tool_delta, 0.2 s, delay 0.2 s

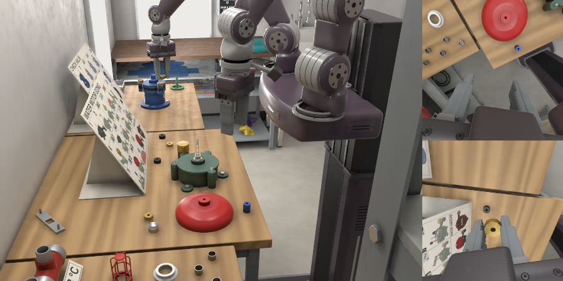R -185 459 1535, -1 100 0, 91 1 40, 25. L 51 385 894, -1 100 1, 53 0 85, 54. Base. Camera 1545, 0 43 90, 100 1 0

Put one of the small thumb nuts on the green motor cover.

R500500500500500500475 L500500500 B464503500
